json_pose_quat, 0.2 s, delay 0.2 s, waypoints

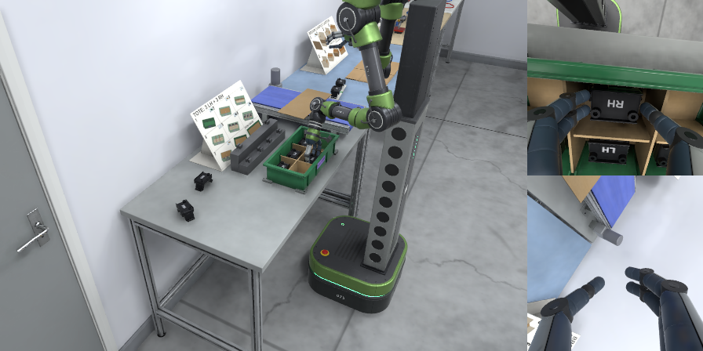R 454 -484 1196, 83 30 -47, 22 61 76, 28, tips 0 -23 146, 12 22 146, -12 22 146. L 223 230 922, -1 -1 -100, -1 100 -1, 69, tips 0 44 145, 12 -42 147, -12 -42 147. Base. Camera -434 1808 2032, 41 -70 -58, -87 -49 -1
{"right": {"position": [0.454, -0.484, 1.196], "rotation": [0.393, 0.294, 0.806, 0.330], "gripper": 0.028, "thumb": [0.000, -0.023, 0.146], "index": [0.012, 0.022, 0.146], "middle": [-0.012, 0.022, 0.146]}, "left": {"position": [0.223, 0.230, 0.922], "rotation": [0.003, 0.004, -1.000, 0.005], "gripper": 0.069, "thumb": [0.000, 0.044, 0.145], "index": [0.012, -0.042, 0.147], "middle": [-0.012, -0.042, 0.147]}, "base": [0.000, 0.000, 0.000]}

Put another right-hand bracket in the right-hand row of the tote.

{"right": {"position": [0.455, -0.483, 1.196], "rotation": [0.391, 0.297, 0.807, 0.329], "thumb": [0.000, -0.023, 0.145]}, "left": {"position": [0.223, 0.230, 0.965], "rotation": [0.001, 0.005, -1.000, -0.001], "gripper": 0.081, "thumb": [0.000, 0.051, 0.145], "index": [0.012, -0.048, 0.147], "middle": [-0.012, -0.049, 0.147]}}
